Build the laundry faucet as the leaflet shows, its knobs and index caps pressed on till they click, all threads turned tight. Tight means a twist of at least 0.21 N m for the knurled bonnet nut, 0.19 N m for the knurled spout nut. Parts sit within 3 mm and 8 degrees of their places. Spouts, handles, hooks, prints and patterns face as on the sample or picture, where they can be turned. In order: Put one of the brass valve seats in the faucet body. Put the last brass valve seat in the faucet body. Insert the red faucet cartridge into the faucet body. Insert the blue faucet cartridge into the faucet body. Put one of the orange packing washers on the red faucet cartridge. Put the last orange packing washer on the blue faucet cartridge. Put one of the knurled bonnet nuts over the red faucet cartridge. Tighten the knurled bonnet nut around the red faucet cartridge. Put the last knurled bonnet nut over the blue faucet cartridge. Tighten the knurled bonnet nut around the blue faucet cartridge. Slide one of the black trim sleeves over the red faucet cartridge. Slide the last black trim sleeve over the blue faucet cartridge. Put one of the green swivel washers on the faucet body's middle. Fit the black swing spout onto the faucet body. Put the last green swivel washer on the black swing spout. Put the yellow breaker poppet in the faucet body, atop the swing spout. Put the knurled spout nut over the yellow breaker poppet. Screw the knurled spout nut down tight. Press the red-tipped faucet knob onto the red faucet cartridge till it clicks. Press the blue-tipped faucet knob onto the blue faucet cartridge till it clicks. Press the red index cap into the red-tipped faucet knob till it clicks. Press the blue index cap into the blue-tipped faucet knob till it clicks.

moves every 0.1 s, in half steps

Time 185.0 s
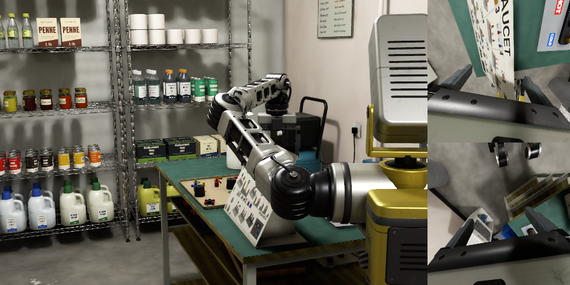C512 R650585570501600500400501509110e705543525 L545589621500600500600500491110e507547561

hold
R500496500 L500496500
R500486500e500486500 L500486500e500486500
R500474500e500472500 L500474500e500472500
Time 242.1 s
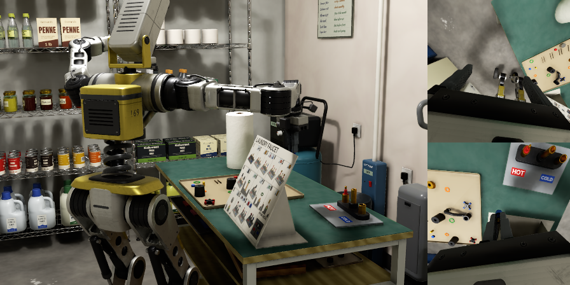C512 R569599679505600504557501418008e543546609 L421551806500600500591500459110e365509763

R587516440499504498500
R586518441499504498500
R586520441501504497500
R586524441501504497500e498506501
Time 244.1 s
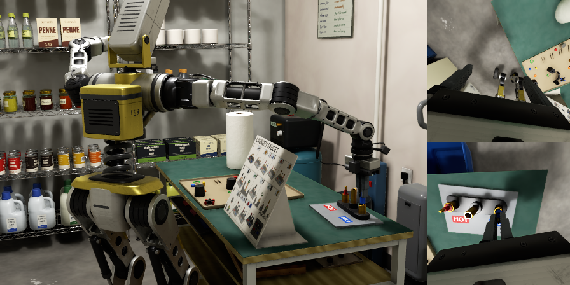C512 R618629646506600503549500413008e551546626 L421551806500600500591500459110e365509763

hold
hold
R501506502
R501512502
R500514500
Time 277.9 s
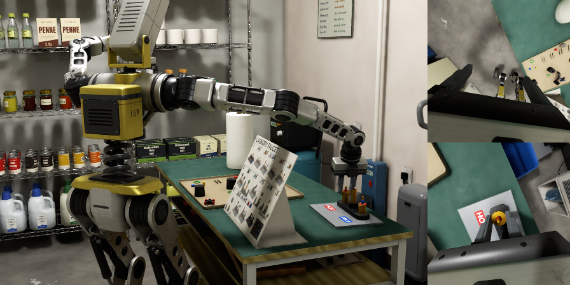C512 R612635678498596528600500507029e553553636 L421551806500600500591500459110e365509763

R500506500500498500509
hold
hold
R500498500497500499500
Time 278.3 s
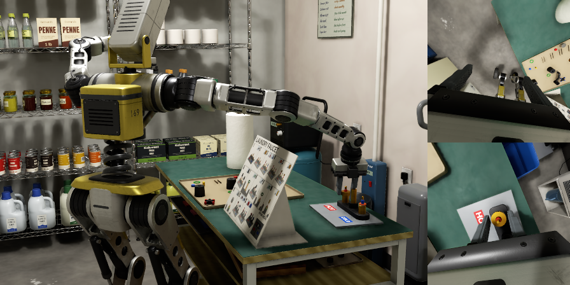C512 R612636678497596528600500508038e553553637 L421551806500600500591500459110e365509763

R500500500485500498500
R499504498471500499500
R501504497464500499500
R501502497466500497500
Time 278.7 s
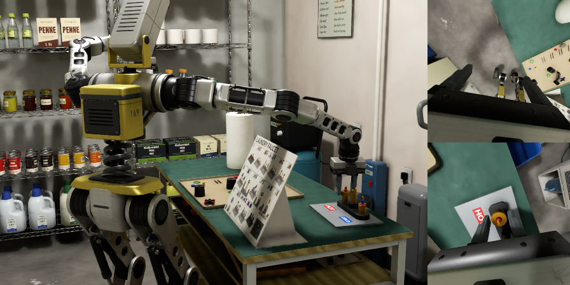C512 R612637677499600509600500508038e554553642 L421551807500600500591500459110e365509763

R499500498480500498500
hold
hold
R500500500500500500462
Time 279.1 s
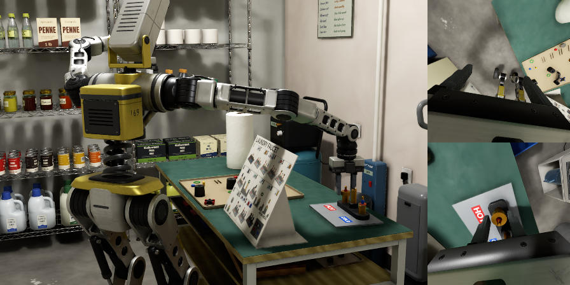C512 R612637677500600501600500508038e554553644 L421551806500600500591500459110e365509763

hold
hold
hold
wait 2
R500502500500544500500
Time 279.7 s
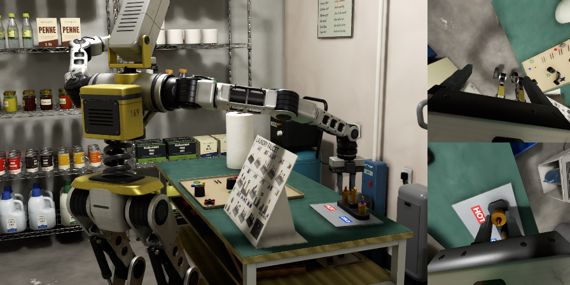C512 R612637677500600500600500508029e554553644 L421551806500600500591500459110e365509763

R500504500500590500500
R500504500500604500500
R500506500500604500500
R500506500500606500500
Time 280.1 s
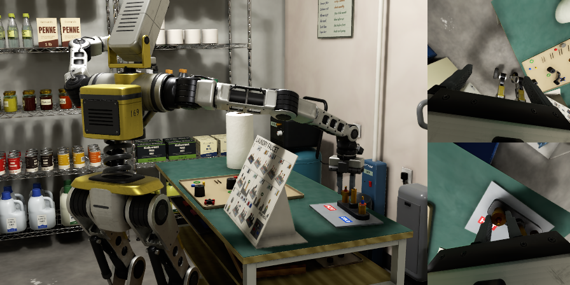C512 R612637677500600500580500440029e554553645 L421551806500600500591500459110e365509763

R500506500500606500500
R500506500501606502500
R500506500501606502500
R498506501500604500500
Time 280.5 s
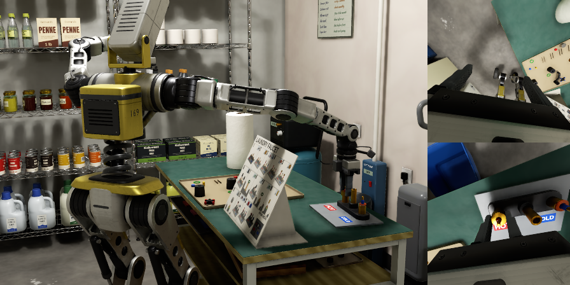C512 R612637677500600500512500401029e554553645 L421551806500600500591500459110e365509763

R498506501501604502500e500496504
R498506501501606502500
R500506500502606499500
R498506501502606499500
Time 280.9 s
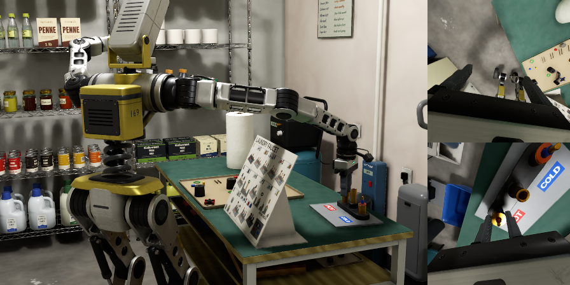C512 R612637677500600499437500423029e554552646 L421551807500600500591500459110e365509763

R498506501503604501500
R498506501502604499500
R500506500502606499500
R500506500502606499500
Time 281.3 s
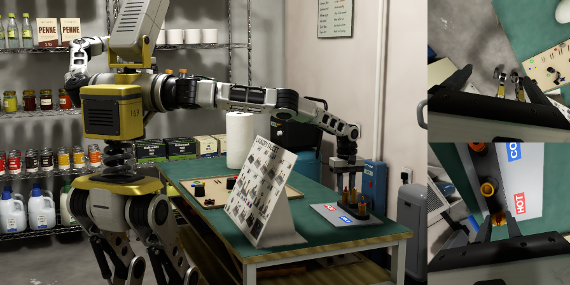C512 R612637677500600500400500492029e555552646 L421551806500600500591500459110e365509763

R500506500502604499500e502494503
R500506500502604499500
R500506500502598499500
R500506500500562500500
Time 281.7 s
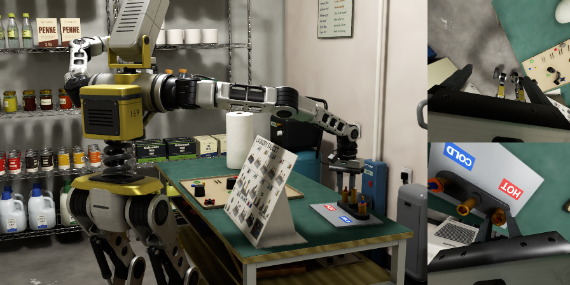C512 R612637677500600500423500564029e555551646 L421551806500600500591500459110e365509763

R500506500500522500500
hold
hold
R500506500500498500510
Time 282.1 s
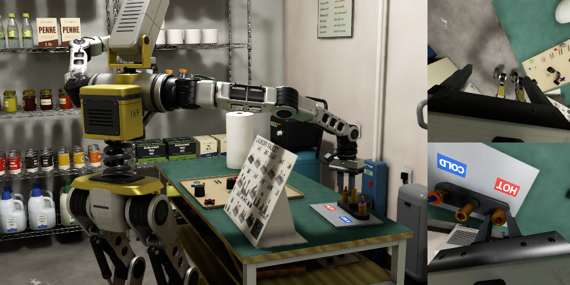C512 R612637677500600500430500571029e555551646 L421551806500600500591500459110e365509763

R500506500500498500509
hold
hold
R500498500500476500500
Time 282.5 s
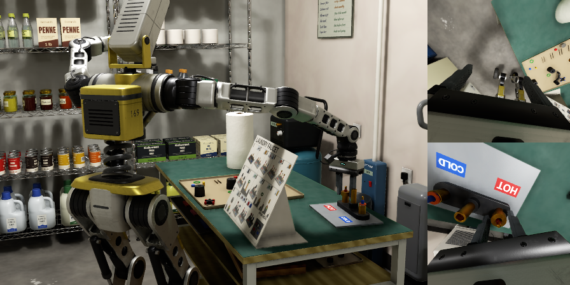C512 R612638677500600500429500571038e555552647 L421551806500600500591500459110e365509763

R500498500500432500500
R500500500500400500500
R500500500500390500500
R500500500501390497500
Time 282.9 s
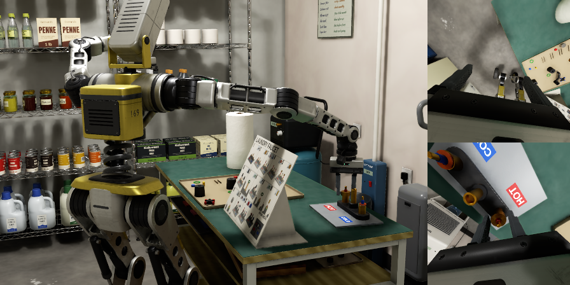C512 R612638677499600500401499513038e555552646 L421551806500600500591500459110e365509763

R500498500502390499500
R500498500500390500500
R500500500499390498500
R500500500499392498500
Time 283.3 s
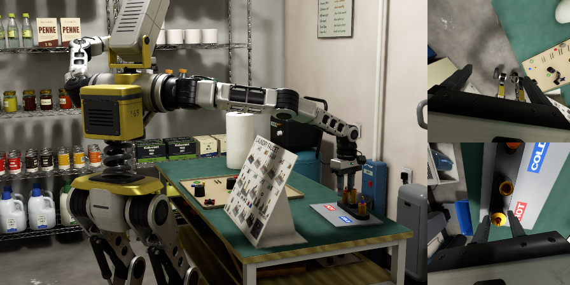C512 R612637677500600500424500435038e554552645 L421551807500600500591500459110e365509763

R500500500500392500500
R500500500500390500500
R500500500500390500500e500494504
R500498500500390500500
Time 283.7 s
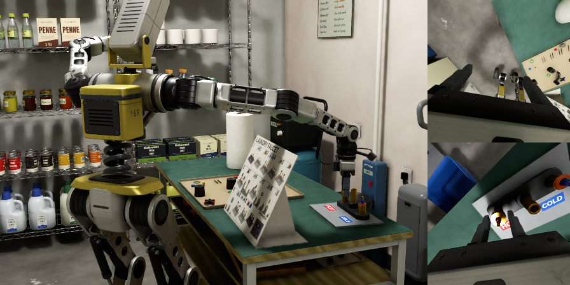C512 R612637677500600500496500400038e554552645 L421551806500600500591500459110e365509763

R501498502499390498500
R502500499499390498500
R500500500500390500500
R499500498500390500500
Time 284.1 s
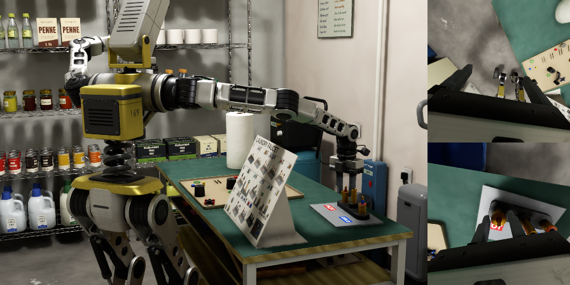C512 R612637677500600500572500430038e554553645 L421551806500600500591500459110e365509763

R499500498500390500500
R500500500500392500500
R500500500500392500500
R500500500500390500500
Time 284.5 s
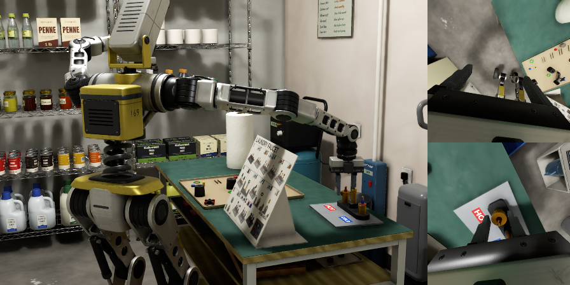C512 R612637677500600500600500506038e554553644 L421551806500600500591500459110e365509763

R500500500499390498500
R500500500499390498500
R500500500500390500500
R502500499500390500500
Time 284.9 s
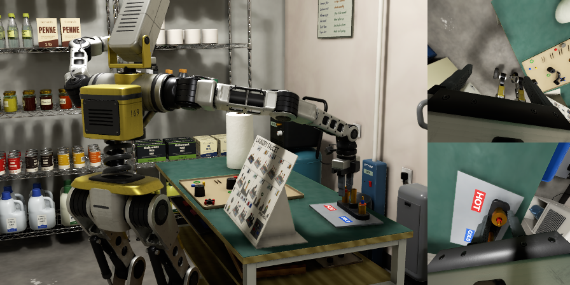C512 R612637677500600500562500578038e554554644 L421551806500600500591500459110e365509763

R501500502500390500500
R498500501498390501500e501498506
R500500500500390500500
R500500500500416500500
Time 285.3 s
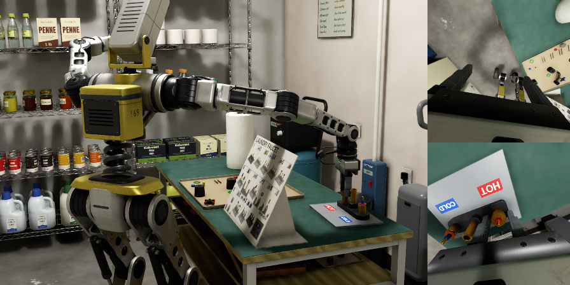C512 R612637677500600500484500599038e554554644 L421551807500600500591500459110e365509763

R500500500499460498500
R500500500
R502500499500500500500
R500500500500502500462
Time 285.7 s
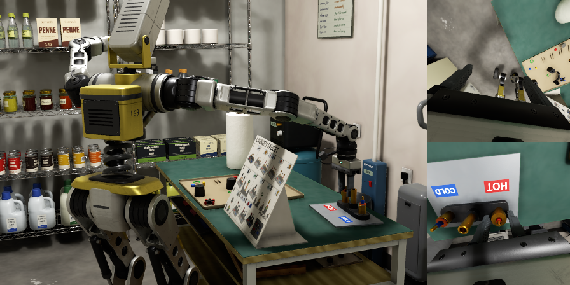C512 R612637677500600500467500594038e554554644 L421551806500600500591500459110e365509763

hold
R500500500500500500500
hold
R500500500500524500500
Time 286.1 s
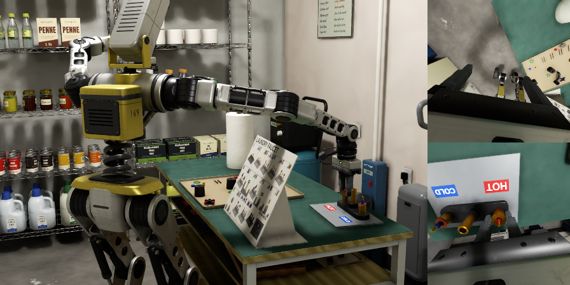C512 R612637677500600500467500594030e554554644 L421551806500600500591500459110e365509763

R500502500500570500500
R500504500501600502500
R500504500501608502500
R500506500500610500500
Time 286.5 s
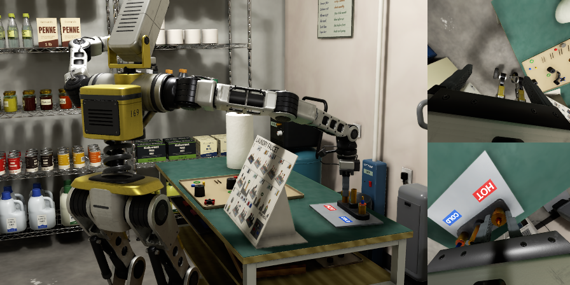C512 R612637677500600500531500595030e554554644 L421551807500600500591500459110e365509763

R500506500500610500500
R500506500502610499500
R500506500502610499500e501494502
R500506500502610499500
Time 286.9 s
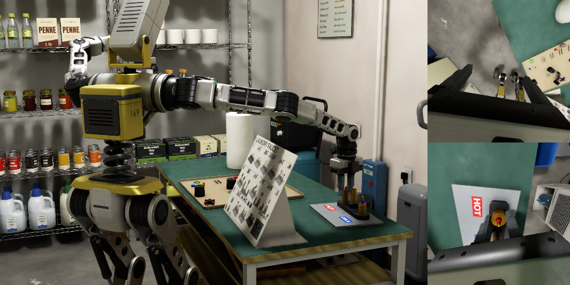C512 R612637677500600500591500540030e554554645 L421551806500600500591500459110e365509763

R500506500502610499500
R499506498502610499500
R499506498502610499500
R499506498500610500500
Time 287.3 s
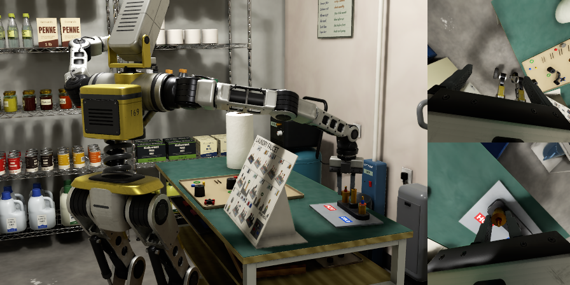C512 R612637677500600500591500459030e554553645 L421551807500600500591500459110e365509763

R499506498500610500500
R499506498500610500500
R497506499500610500500
R497506499500610500500
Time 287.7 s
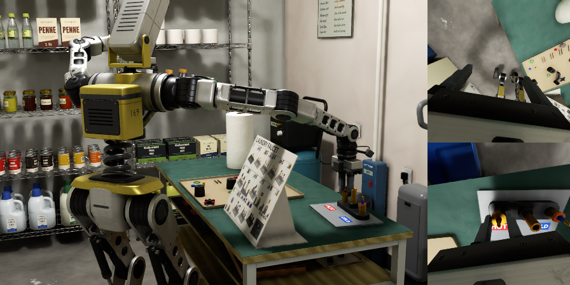C512 R612637677500600500531500405030e554553645 L421551807500600500591500459110e365509763

R497506499500610500500e502494503
R497506499501610502500
R498506501501610502500
R498506501500610500500
